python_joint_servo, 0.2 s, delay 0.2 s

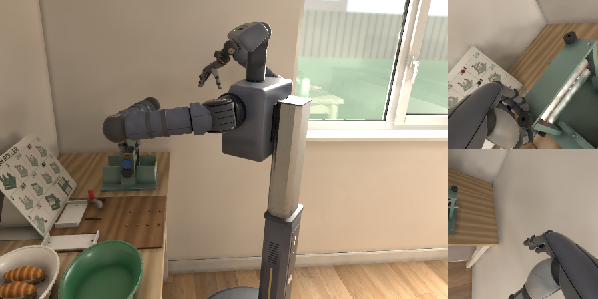R joints 80 73 -42 120 -100 98 -139, 456 -336 416, 0 0 -100, 100 0 0, 96, tips 15 -12 123, 21 106 124, 4 106 125, -13 107 122, -28 104 102. L joints 79 37 -85 110 44 -91 88, 558 136 199, 0 1 -100, -96 -29 0, 30, tips 15 -24 124, 22 -69 126, 4 -69 125, -12 -68 122, -28 -69 110. Torso joints 818. Base. Camera -498 1188 731, 46 -82 -34, -86 -50 4
right.servo_j([1.391, 1.281, -0.734, 2.100, -1.739, 1.705, -2.428])
right.gripper.move(0.096)
right.move_thumb(0.015, -0.012, 0.123)
right.move_index(0.021, 0.106, 0.124)
right.move_middle(0.004, 0.106, 0.125)
right.move_ring(-0.013, 0.107, 0.122)
right.move_little(-0.028, 0.104, 0.102)
left.servo_j([1.385, 0.643, -1.485, 1.915, 0.777, -1.595, 1.540])
left.gripper.move(0.030)
left.move_thumb(0.015, -0.024, 0.124)
left.move_index(0.022, -0.069, 0.126)
left.move_middle(0.004, -0.069, 0.125)
left.move_ring(-0.012, -0.068, 0.122)
left.move_little(-0.028, -0.069, 0.110)
torso.move(0.818)
base.move(0.000, 0.000, 0.000)

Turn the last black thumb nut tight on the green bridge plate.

right.servo_j([1.393, 1.279, -0.734, 2.102, -1.739, 1.708, -2.424])
left.servo_j([1.371, 0.720, -1.477, 1.974, 0.768, -1.575, 1.532])
left.move_thumb(0.015, -0.025, 0.124)
left.move_ring(-0.012, -0.070, 0.122)
left.move_little(-0.028, -0.072, 0.110)
